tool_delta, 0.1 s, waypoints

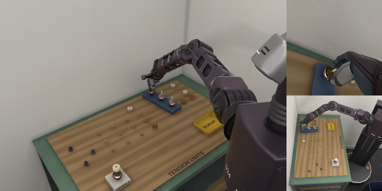R 29 770 1138, 0 100 0, -23 0 97, 22, tips 12 22 104, 20 57 105, 5 55 105, -8 36 47, -18 35 43. Base. Camera 837, -1 58 81, 100 2 0

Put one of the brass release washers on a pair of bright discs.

R500500500500500499512t500494500i500505500m500508500r500499503l500499502 B500500500
